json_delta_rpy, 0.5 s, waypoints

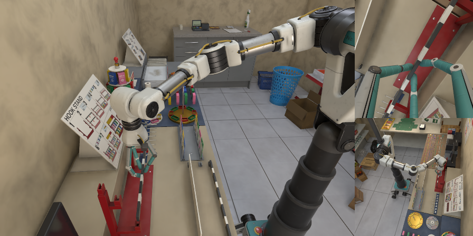R 669 -12 177, -6 1 -100, 100 -2 -6, 18, tips 0 -8 199, 19 8 200, -16 9 199. Base. Camera 570 527 760, -5 -83 -55, -100 6 0

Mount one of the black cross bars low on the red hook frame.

{"arm": {"position": {"x": 3.3, "y": 3.9, "z": -8.8}, "rotation": {"roll": 0.0, "pitch": -0.4, "yaw": 0.0}, "grip": 0.02, "thumb": {"thumb_x": 0.0, "thumb_y": 6.3, "thumb_z": -3.1}, "index": {"index_x": -0.4, "index_y": -4.9, "index_z": -0.8}, "middle": {"middle_x": 0.9, "middle_y": -5.9, "middle_z": -1.2}}, "base": {"forward": 0.0, "left": -0.1, "turn_left": 0.0}}
